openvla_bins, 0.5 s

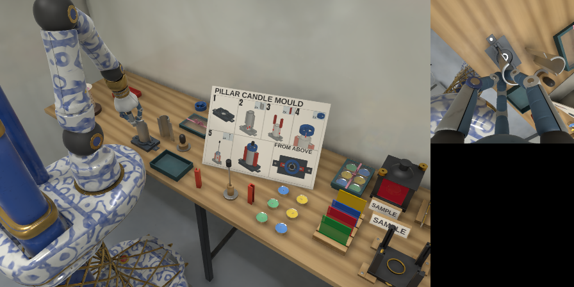R -316 -83 1296, 13 66 74, 97 8 -24, 0, tips 0 -6 146, 10 4 147, -4 1 144. Base. Camera 885, -5 -76 -65

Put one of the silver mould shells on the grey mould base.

128 135 134 128 128 128 0 128 128 128 127 129 128 128 128 128 128 128 128
